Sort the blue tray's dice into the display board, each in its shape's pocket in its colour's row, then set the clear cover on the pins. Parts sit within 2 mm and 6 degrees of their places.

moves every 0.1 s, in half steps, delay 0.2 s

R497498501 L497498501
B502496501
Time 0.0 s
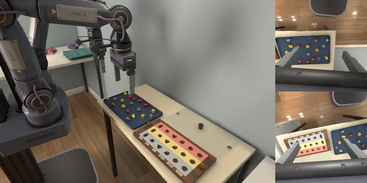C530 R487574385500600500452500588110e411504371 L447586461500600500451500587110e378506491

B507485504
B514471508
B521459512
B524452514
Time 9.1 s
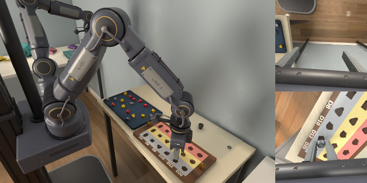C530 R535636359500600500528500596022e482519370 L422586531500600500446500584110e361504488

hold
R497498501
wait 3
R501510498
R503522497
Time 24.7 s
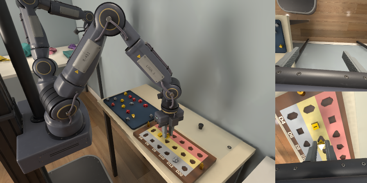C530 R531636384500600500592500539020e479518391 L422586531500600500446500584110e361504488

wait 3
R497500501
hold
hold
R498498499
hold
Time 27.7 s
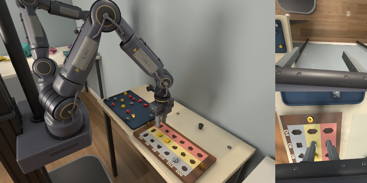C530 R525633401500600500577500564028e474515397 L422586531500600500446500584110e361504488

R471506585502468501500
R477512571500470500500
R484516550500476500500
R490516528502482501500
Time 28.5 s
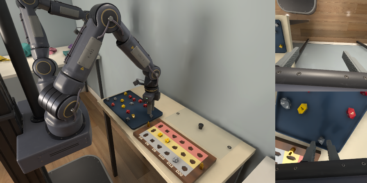C530 R515638431500600500543500590028e471518409 L422586531500600500446500584110e361504488

hold
hold
R501518498
R501534498
R501532498
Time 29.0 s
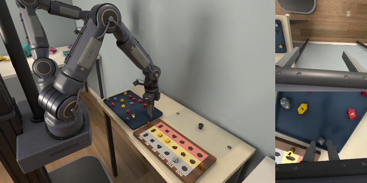C530 R515638431500600500542500591028e471518409 L422586531500600500446500584110e361504488

R501518498
R498508499
hold
hold
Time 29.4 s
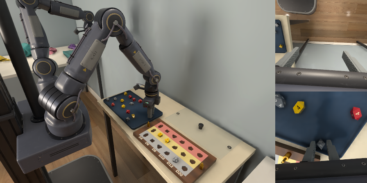C530 R516644431500600500542500591028e475522411 L422586531500600500446500584110e361504488

R499500497500500500472
hold
hold
hold
R500496500
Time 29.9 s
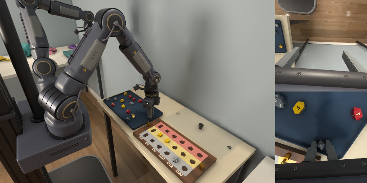C530 R515645431500600500542500591023e475522411 L422586531500600500446500584110e361504488

R500484500
R499470497501502498500
R499458493501506498500
R500452485500512500500
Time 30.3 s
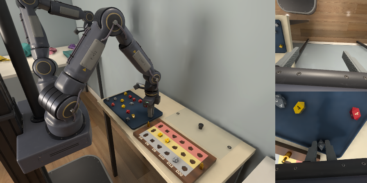C530 R515643432500600500542500591020e474521411 L422586531500600500446500584110e361504488

R503456460499522502500
R505464434500532500500
R507478411500536500500
R508492394500534500500
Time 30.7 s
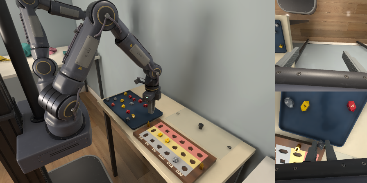C530 R516634427500600500550500586020e470516406 L421586531500600500446500584110e361504488

R510500389500534500500
R510500389500536500500
R508500390498536499500
R508504394498534499500
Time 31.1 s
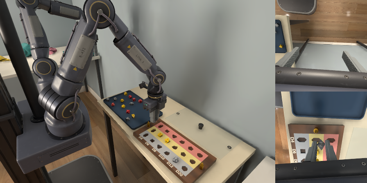C530 R518632403500600501574500567020e469512395 L422586531500600500446500584110e361504488

R508510409500530500500
R505514425500528500500
R503514453500522500500
R501512474500514500500
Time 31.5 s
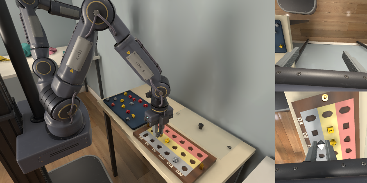C530 R520633384500600500587500550020e472512386 L422586531500600500446500584110e361504488

R500506489498506499500
hold
hold
R498512499500502500500
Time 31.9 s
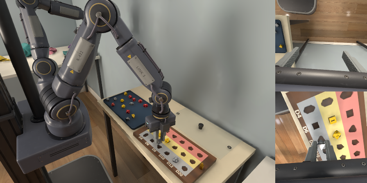C530 R521636377500600500592500539020e475514385 L422586531500600500446500584110e361504488

R498524499
R500528500
R500526500
R498520499
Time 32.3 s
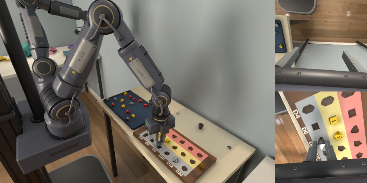C530 R521639377500600500592500538020e477515386 L422586531500600500446500584110e361504488

R498510499502500501510
R498502499502500501508
hold
hold
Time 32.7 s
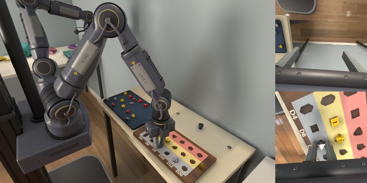C530 R521643377500600500592500538020e480518386 L422586531500600500446500584110e361504488

hold
hold
R498496499
R498484499
R497470501
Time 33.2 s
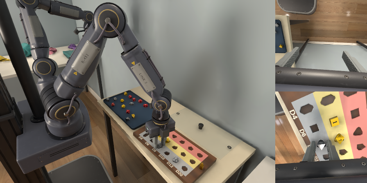C530 R521643377500600500592500538028e480518386 L422586531500600500446500584110e361504488

R498460505498494499500
R497456512498486499494
R494470532500476500500
R491490555500470500500
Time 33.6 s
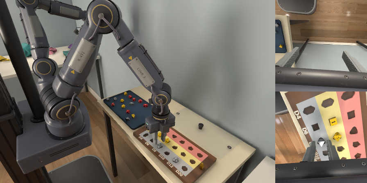C530 R521637378500600500592500540028e476515385 L422586531500600500446500584110e361504488

R490498577500466500500
R486500590500464500500
R485500596500464500500
R485498596500464500500
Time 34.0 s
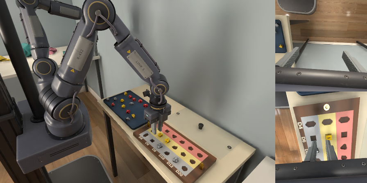C530 R519634389500600500581500558022e472512388 L422586531500600500446500584110e361504488

R485498598502464501500
R484498596502466501500
R485500596500466500500
R486500595500466500500
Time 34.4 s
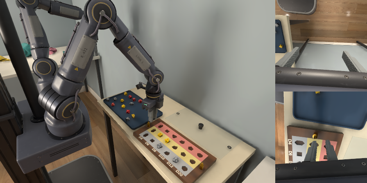C530 R516634410500600500562500578022e470513397 L422586531500600500446500584110e361504488

R485498596502464501500
R485498596503464499500
R485502596501466498500
R485504592500466500500
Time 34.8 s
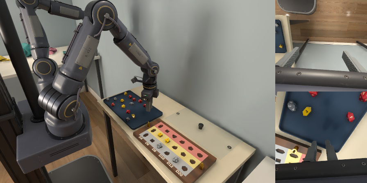C530 R513634434500600500536500593022e469515406 L422586531500600500446500584110e361504488

R487510578500468500500
R491514559502472501500
R494516539502478501500
R496514518500486500500
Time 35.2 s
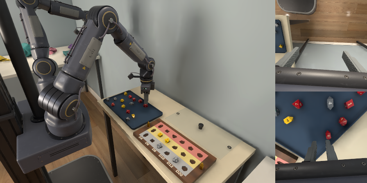C530 R510635451500600499515501599022e468520416 L422586531500600500446500584110e361504488

R498508505
R499502502503498499500
hold
R499498497
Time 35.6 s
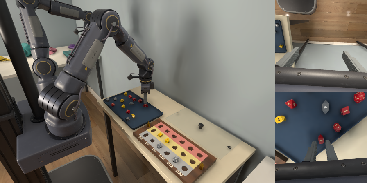C530 R509638457500600499504501600022e469523420 L422586531500600500446500584110e361504488

R499502497
R500518496
R501532494
R500530496
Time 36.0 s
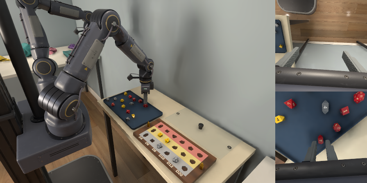C530 R509639457500600500503500600022e469523419 L421586531500600500446500584110e361504488

R501520498
hold
hold
R499500497500500500478
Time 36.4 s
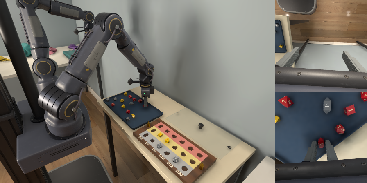C530 R509644457500600500503500600022e472526421 L422586531500600500446500584110e361504488

hold
hold
hold
R498498499
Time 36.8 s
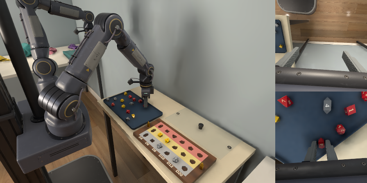C530 R509645457500600500503500600021e472527422 L422586531500600500446500584110e361504488

hold
R499496497
R501484498
R501472498
R501458494500494500500
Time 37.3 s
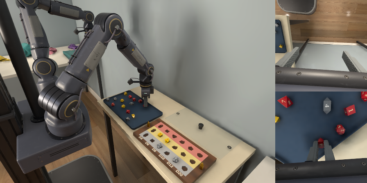C530 R509645457500600500503500600014e472526422 L422586531500600500446500584110e361504488

R502452486500488500500
R509450465500478500500
R517456442500470500500e500472450
R526472422500468500500
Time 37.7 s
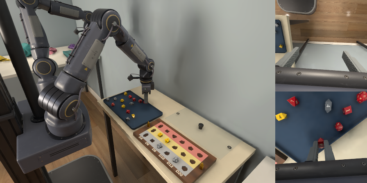C530 R510637455500600500499500600014e470522417 L421586531500600500446500584110e361504488

R530486408500468500500
R533494401498468499500
R533498401498468499500
R533500401500468500500
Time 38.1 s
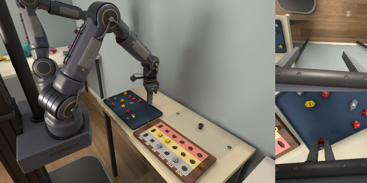C530 R515630440500600501476499597014e472516404 L422586531500600500446500584110e361504488

R531502406500468500500
R528504418498470499500
R520508435498472499500
R512508459500480500500
